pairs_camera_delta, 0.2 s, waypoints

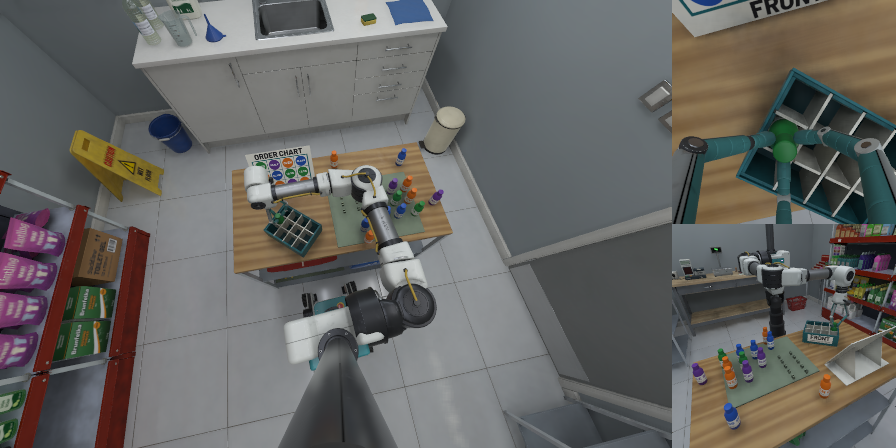R -267 -36 1029, 1 39 92, 83 51 -22, 24, tips 0 -17 199, 16 9 200, -17 9 200. Base. Camera 1854, 0 -37 -93

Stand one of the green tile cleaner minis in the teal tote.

position x=+1 y=-1 z=-3 grip=+4 thumb thumb_x=+0 thumb_y=-3 thumb_z=-1 index index_x=+2 index_y=+1 index_z=-1 middle middle_x=-2 middle_y=+1 middle_z=-1 | base forward=+0 left=+0 turn_left=+0.0
